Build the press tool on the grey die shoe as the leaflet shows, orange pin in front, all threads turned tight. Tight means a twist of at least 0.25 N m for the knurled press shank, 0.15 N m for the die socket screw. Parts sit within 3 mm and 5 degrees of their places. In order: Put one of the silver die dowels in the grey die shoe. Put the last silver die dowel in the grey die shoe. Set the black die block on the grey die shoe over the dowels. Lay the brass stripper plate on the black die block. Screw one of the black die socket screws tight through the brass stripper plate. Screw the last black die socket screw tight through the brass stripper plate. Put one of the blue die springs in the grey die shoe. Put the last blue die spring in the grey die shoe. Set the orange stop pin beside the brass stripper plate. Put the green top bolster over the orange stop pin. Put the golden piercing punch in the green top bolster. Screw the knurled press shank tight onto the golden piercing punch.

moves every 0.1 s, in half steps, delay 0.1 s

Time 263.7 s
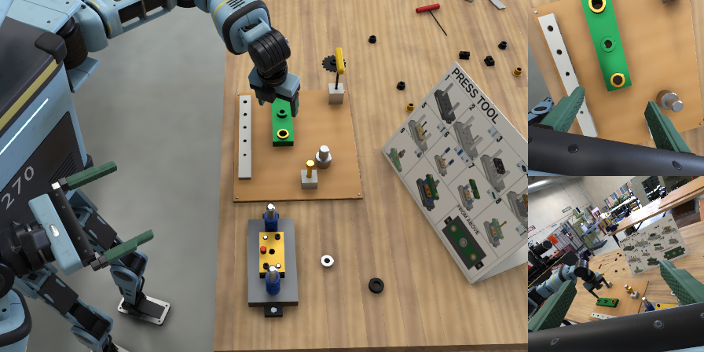C554 R445658361583510556550533420110e375718297 L498739480507599515590500456080e445679529

L506538562489468505500
L506544558488468503500
L508550551488468503500
L506554541490468502500
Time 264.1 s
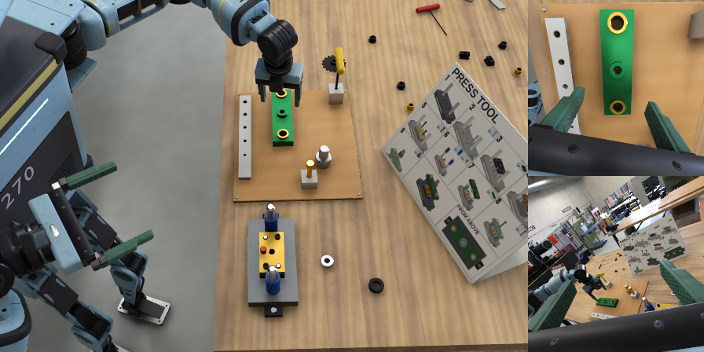C554 R444658361583510556550533420110e375718297 L500748493502600507598500480080e439681536

L503554529490470502500
L502546516492480501500
L500534506496488500500
L500516500
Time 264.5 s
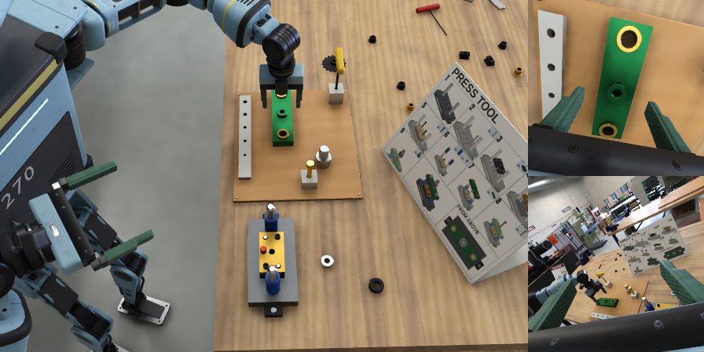C554 R445658361583510556550533420110e375718297 L500759498499600500600501498080e437684537

L500504500
hold
hold
L502514499e505496496
L504528498
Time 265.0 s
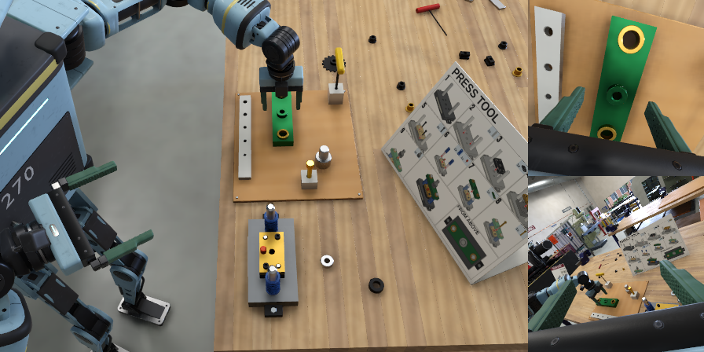C554 R444658361583510556550533420110e375718297 L500760498500600500600500500080e437684537

L502534499
L500538500
L500536500
L500530500
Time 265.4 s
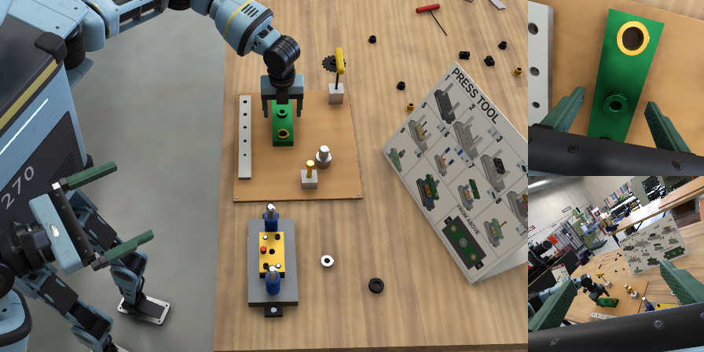C554 R445658361583510556550533420110e375718297 L501768498500600500600500500080e438686536

L500516500
hold
L500500500
L500500500500500500460
L500500500500500500460
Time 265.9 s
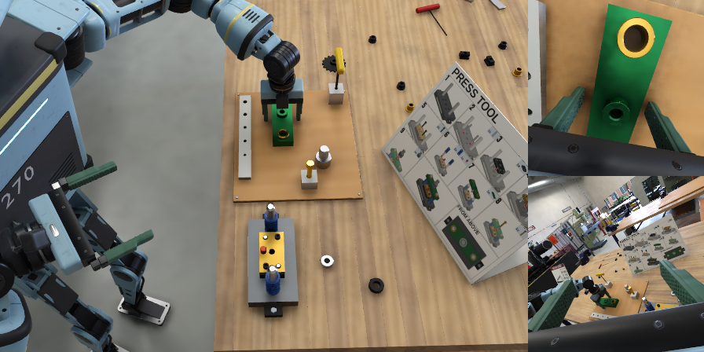C554 R444658361583510556550533420110e375718297 L501771498500600500600500500080e439687535

L500500500500500500460
L500500500500500500460
L500500500500500500490
L500500500500500500490
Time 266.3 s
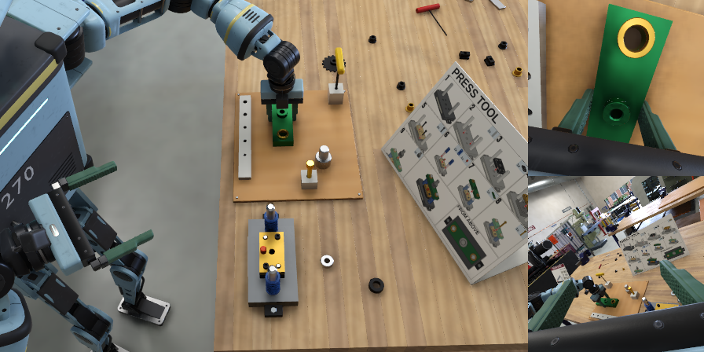C554 R445658361583510556550533420110e375718297 L501771498500600500600500500056e439687535

L500500500500500500490
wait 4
L501484497
L500466489
L502444467
L501432444
L502432426
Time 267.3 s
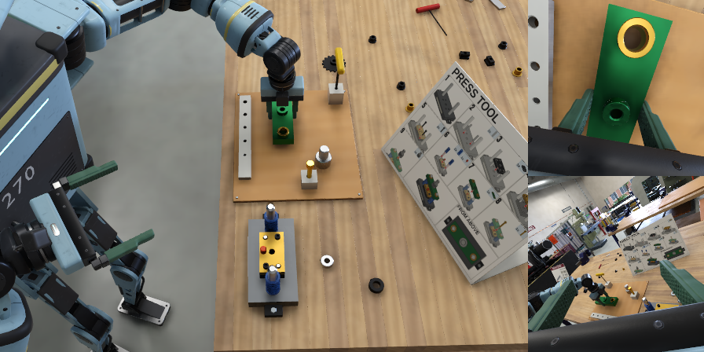C554 R445658361583510556550533420110e375718297 L501765495500600500600500500056e439686535

L501440418
L502444410e536488462
L502448409e537486457
L501452407e537488453
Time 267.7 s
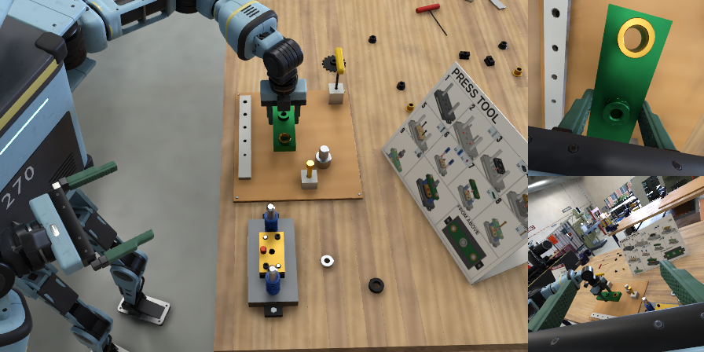C554 R445658361583510556550533420110e375718297 L501752478500600500600500500056e445683529

L502454409e537490448
L501458407e538490444
L503458406497500499500e535490438
L502460404e533488433
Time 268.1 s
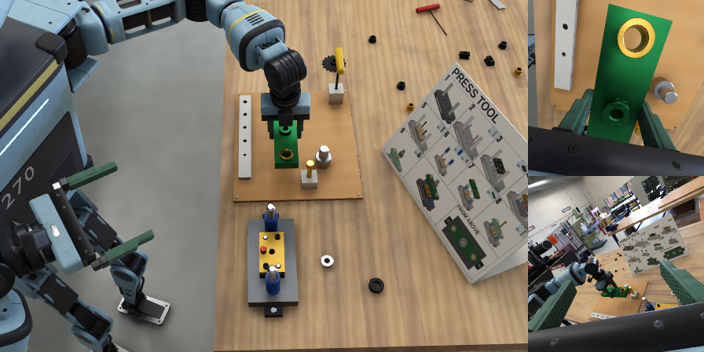C554 R445658361583510556550533420110e375718297 L502743457500600501600500500056e454681517

L501462402e533488426
L499468403e531490423
L501468402e528488420
L501468402e522486416
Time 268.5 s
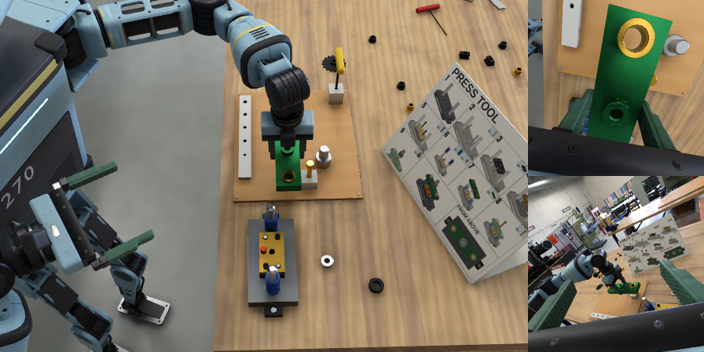C554 R445658361583510556550534420110e375718297 L503736436500600500600500500056e461679501

L501474402e518488411
L501476402e512488407
L501484400500498500500e507492405
L502496404e500496405
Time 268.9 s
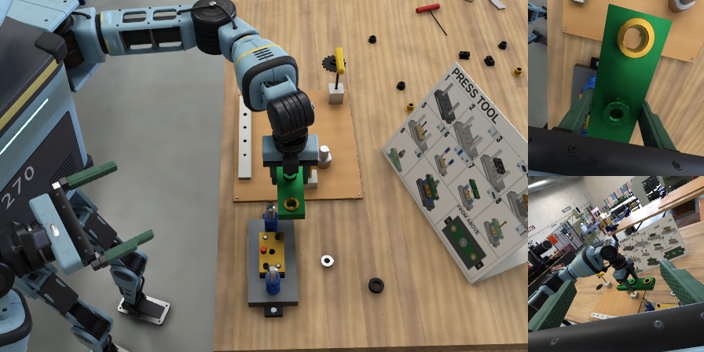C554 R445658361583510556550533420110e375718297 L503731414500600500600500500056e465677482

L502510415e497504413
L502518447e494510444
L500526478e497514476
L500516496e500508494
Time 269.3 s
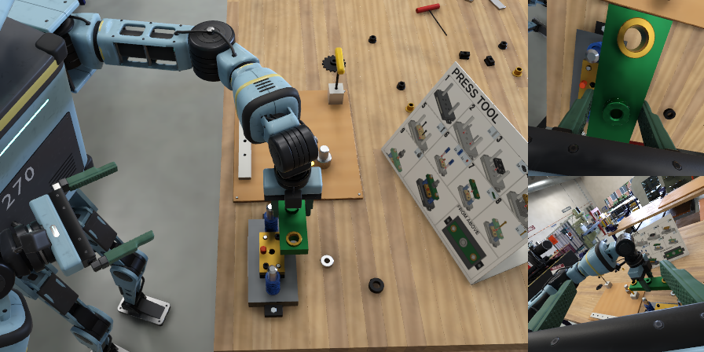C554 R445658361583510556550534420110e375718297 L504733397500600500600500501056e465678464

Le499502498
hold
hold
L484502492
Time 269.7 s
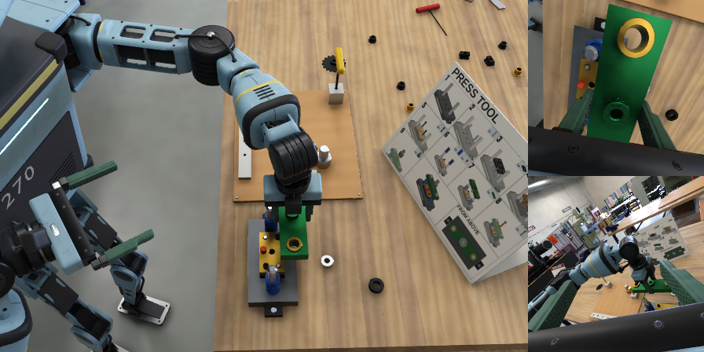C554 R445658361583509556550533420110e375718297 L504735396500600500600500501056e465679463

L466502481
L453502469501502497500
L448504467
L461510477500502500500
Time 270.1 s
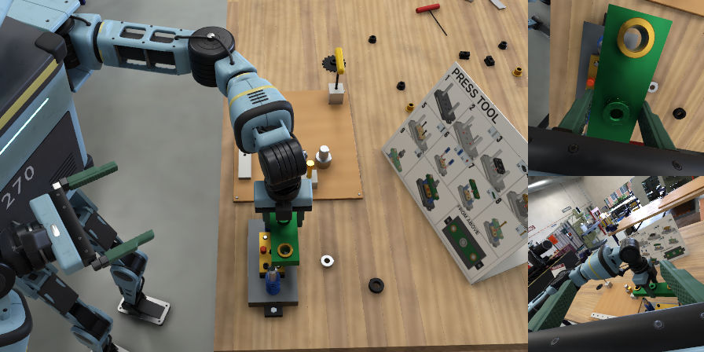C554 R445658361583510556550533420110e375718297 L498736392501600500600499500056e464679462

L480512489
L494514496
L499512498
L500514500
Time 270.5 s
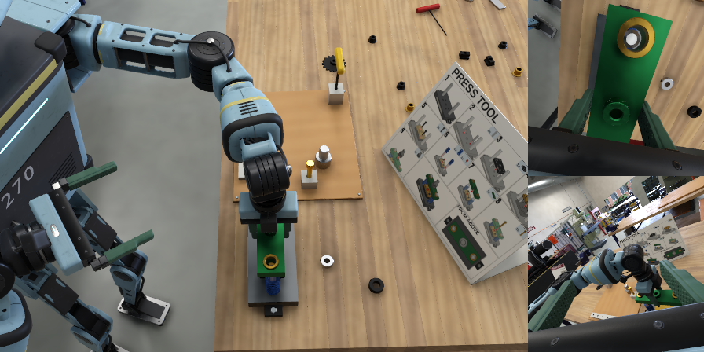C554 R445658361583510556550533420110e375718297 L492740389501600500600499499056e464682461

L500518500e500504500
L498530501e499510498
L498538501e498518496
L498530501e498514496
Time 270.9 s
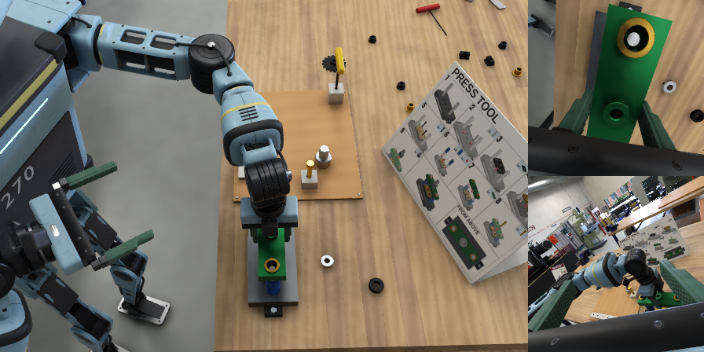C554 R445658361583510556550533420110e375718297 L493745389501600500600499500056e464684461

L498520501e498510496
L498508501e499504498
Le502500499
L498498501500502500500
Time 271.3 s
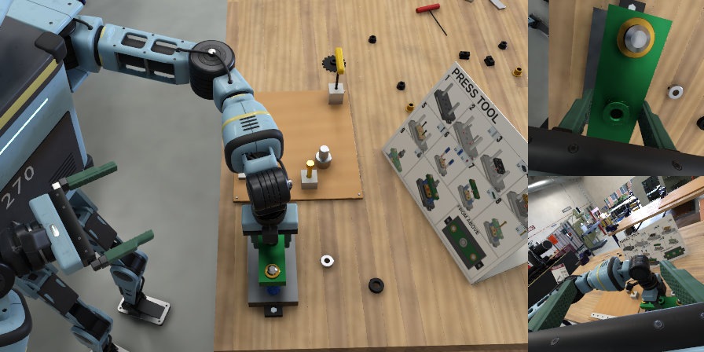C554 R445658361583510556550533420110e375718297 L493750389501600500600499500056e464686460

hold
L498500501500502500514
hold
hold
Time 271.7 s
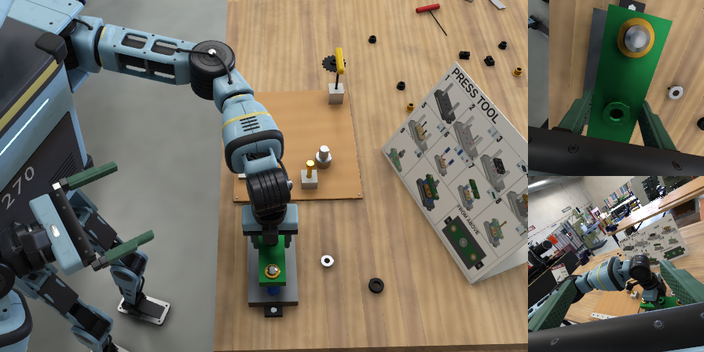C554 R445658361583510556550533420110e375718297 L493750389500600501600500500063e464686460

L500502500
L500500500
L500490500502504499500
L501476502504510498500
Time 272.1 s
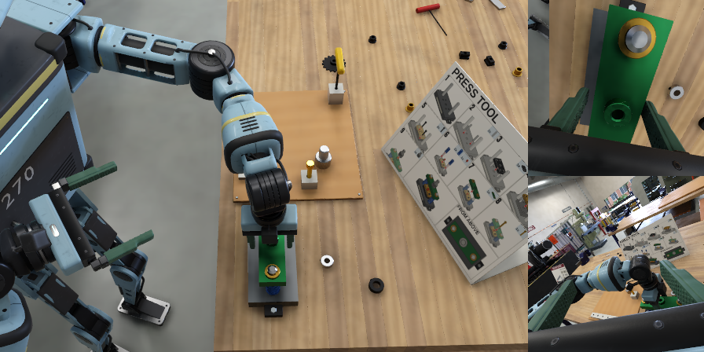C554 R445658361583510556550533420110e375718297 L492751389500600501600500499070e464686460

L502466504508518499500
L501460508514524498500
L505458513516530498500
L508458520516532498500
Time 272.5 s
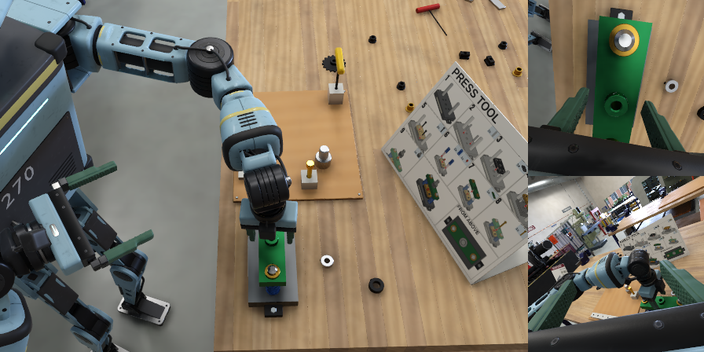C554 R445658361583510556550533420110e375718297 L493744390502600507599499487070e464682458

L511462528517532495500
L513464531517532495474
L516468534517532493500
L518474538514530492500e504472520
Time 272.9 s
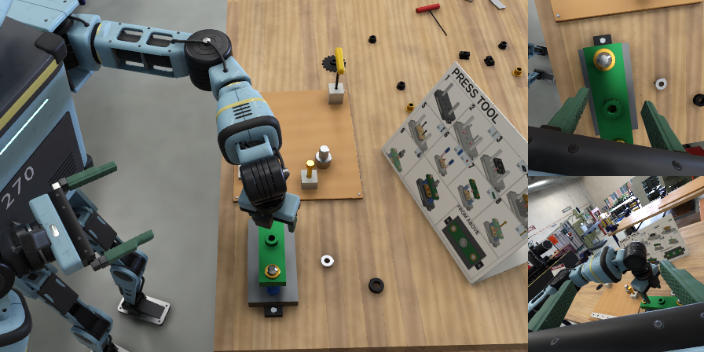C554 R445658361583510556550533420110e375718297 L495735395508598518593499462069e464677458

L518478540514532492500
L519480542516532491500
L519486542515532490500
L519488542513532488500
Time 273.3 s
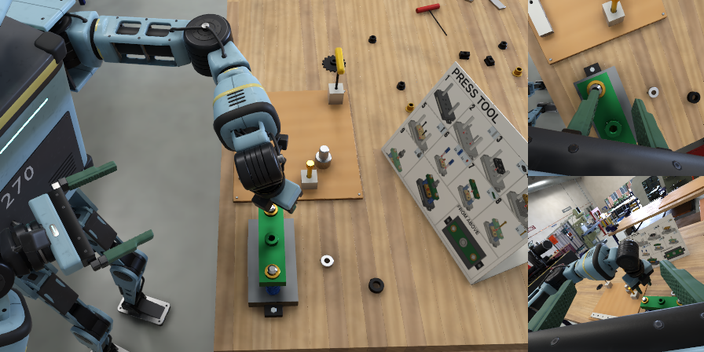C554 R444658361582510556550533420110e375718297 L499731404519595526581500441044e465672463

L520492544513532488500
L520496544513530488500
L520496544510532487500
L522498543509532485500
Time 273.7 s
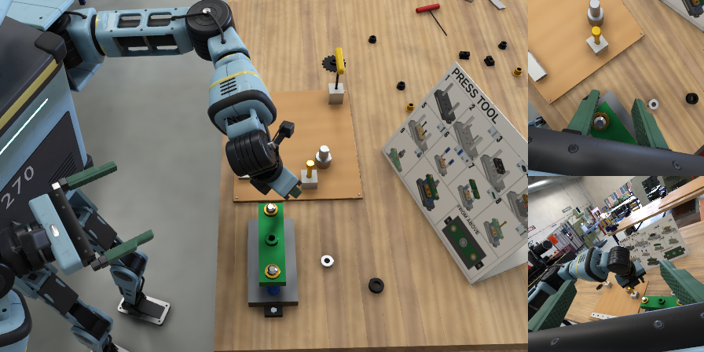C554 R445658361582510556550533420110e375718297 L503729414534590528564500423044e465669473

L521502546509530485500e496488554
L520504544509532485500
L522504543507532484500
L520510544507532484500
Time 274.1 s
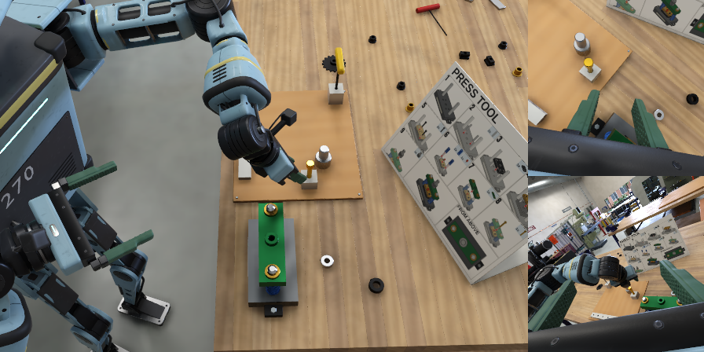C554 R444658361582510556550533420110e375718297 L508729423550583523543500409044e464667485

L522510543507532484500
L521512541504532483500
L518516540502532484500
L518520540502532484500
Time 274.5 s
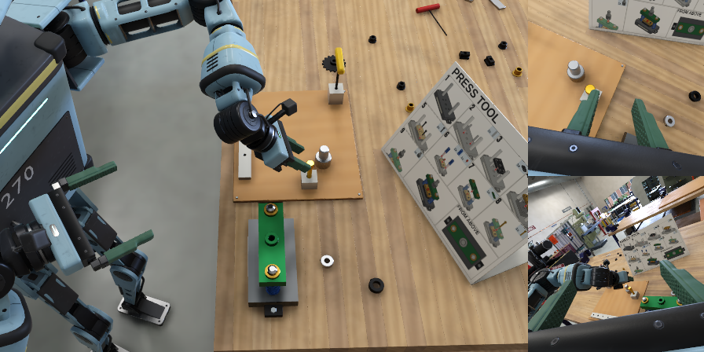C554 R445658361582510556550533420110e375718297 L513731433564576512519500402044e461669499

L518524538501532482500
L515528533500532483500
L513534527500530485500
L510536520500528485500
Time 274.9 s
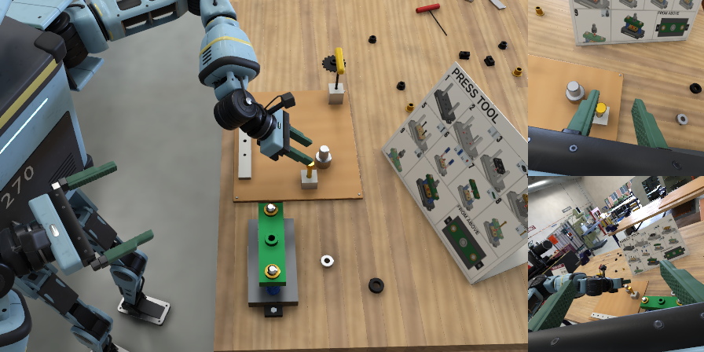C554 R445658361582510556550533420110e375718297 L516737441574567496494500400044e456673513

L504532509498520490500
L502524504498514494500
L501512502498506496500
hold
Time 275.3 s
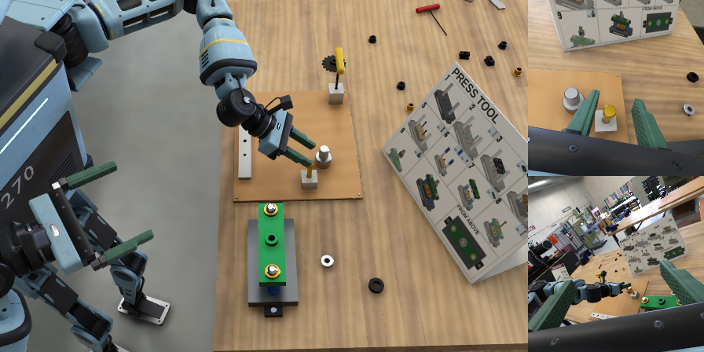C554 R445658361583510556550533420110e375718297 L517743443577561483478500402044e452677520

hold
L502500499
L502504499
L503516501
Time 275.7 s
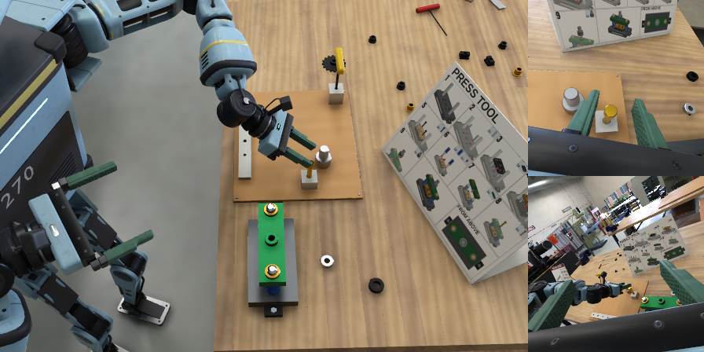C554 R444658361583510556550533420110e375718297 L517744444578560482478500402044e452678520

L505526502e505506491
L504532500e507508491
L503530501e505512491
L499522503
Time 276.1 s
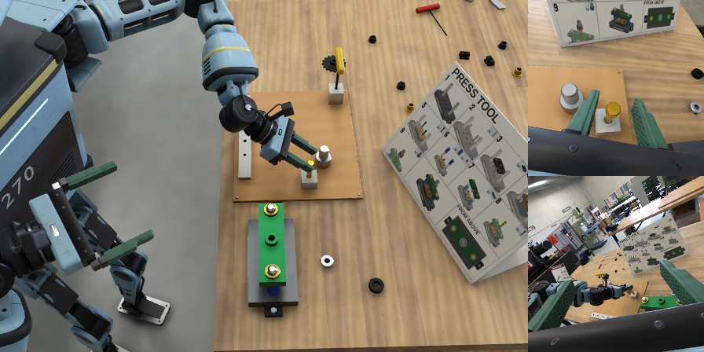C554 R445658361583510556550533420110e375718297 L518750444578560482478500402044e453679518

hold
hold
L499500498500500500460
L499500498500500500460
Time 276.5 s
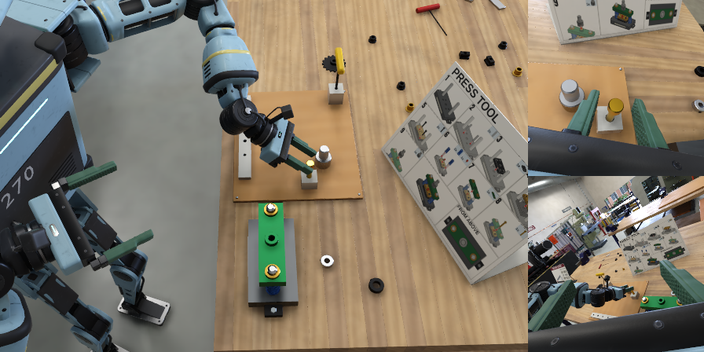C554 R444658361583510556550533420110e375718297 L518751444578560482478500402044e453681518

L500500500500500500462
hold
hold
hold
hold
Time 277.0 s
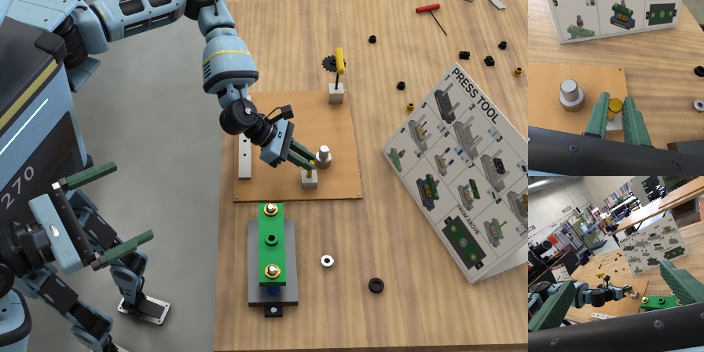C554 R445658361583510556550533420110e375718297 L518751444578560482478500402019e453681518

hold
L500484500
L500466500
L498442494500504500500
L493428488500508500500
L484424466500512500500
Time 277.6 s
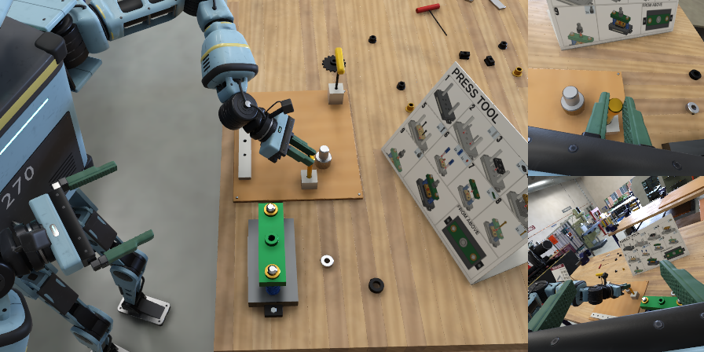C554 R445658361583510556550533420110e375718297 L518744444578560481477500403019e452678520

L476430447500514500500
L471438430500516500500e514466475
L466448421500518500500e518466465
L463458420502518499500
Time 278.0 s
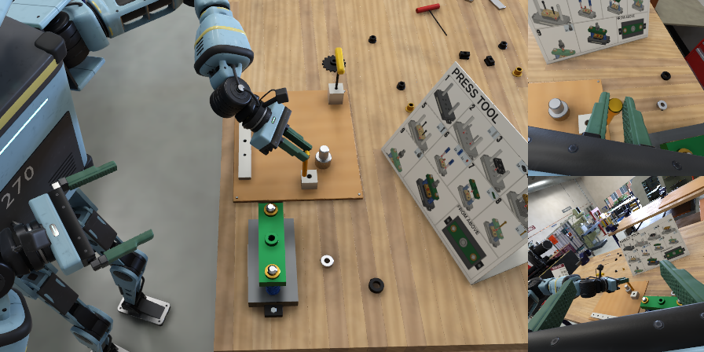C554 R445658361583510556550533420110e375718297 L513729433575560473467499406019e453670518

L462462418500518500500
L463466414500516500500
L462470412500518500500
L462476412500518500500
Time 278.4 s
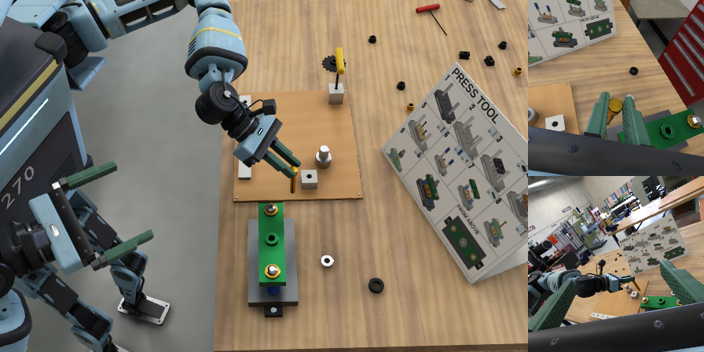C554 R445658361583510556550533420110e375718297 L505720414571560464455500411019e458665508

L461480414499518498500e516480439
L462488416499516498500
L467498425500514500500
L477512449498510501500
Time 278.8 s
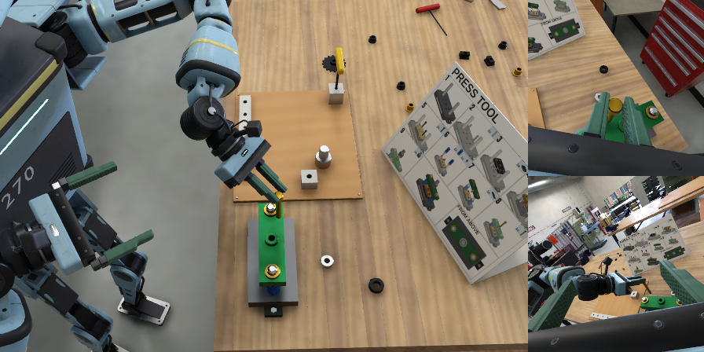C554 R445658361583510556550533420110e375718297 L497716395566560455443500418019e462661495

L489520474498506501500
L496516491500504500500
hold
hold
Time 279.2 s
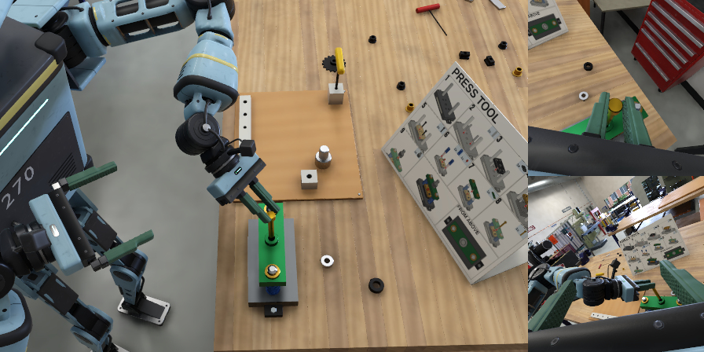C554 R445658361583510556550533420110e375718297 L494719388563560451439500421019e463663489

hold
L499508503
L499516503
L501518502
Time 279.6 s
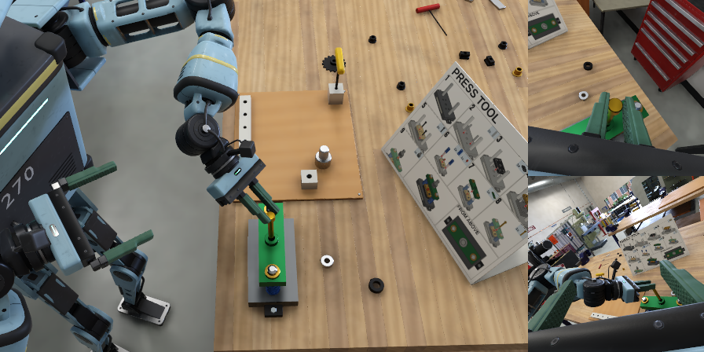C554 R444658361583510556550533420110e375718297 L494721388563560451439500421019e463664489

L501514502
L500512500
L500512500
hold
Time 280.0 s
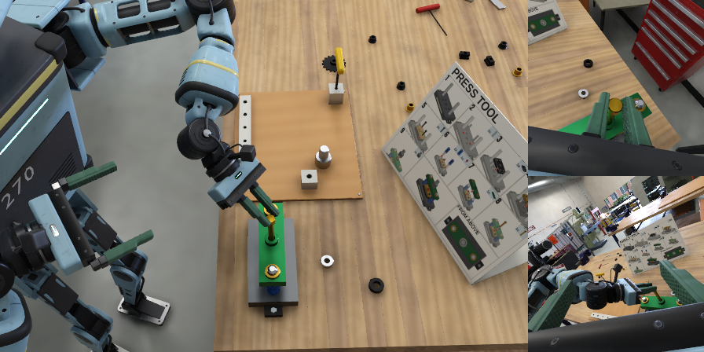C554 R445658361583510556550533420110e375718297 L494724388563560451439500421019e464666489

hold
hold
L500514500
L500530500
L500542500
